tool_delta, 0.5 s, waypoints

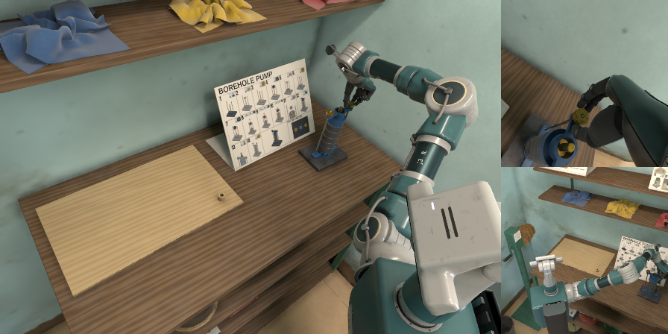R 428 645 961, 0 100 -1, 84 0 55, 27, tips 16 26 125, 23 68 126, 7 69 126, -10 43 56, -22 42 51. Base. Camera 886, 8 72 69, 99 -12 0

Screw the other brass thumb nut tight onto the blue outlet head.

R499502500500500377499t500500500i500497499m500499500r500500500l500500500 B500500500
